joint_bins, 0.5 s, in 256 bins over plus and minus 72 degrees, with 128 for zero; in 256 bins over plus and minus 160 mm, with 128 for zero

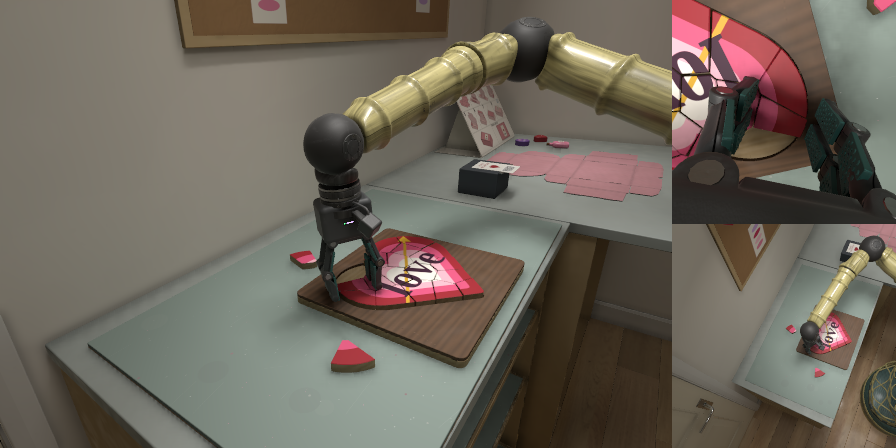R joints 112 23 70 100 111 81 -64, 697 26 55, -7 -7 -100, 70 71 -10, 61. Torso joints 521. Camera 409 547 417, 47 -78 -40, -86 -50 -4

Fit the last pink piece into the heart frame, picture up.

126 131 129 114 126 131 103 138 128
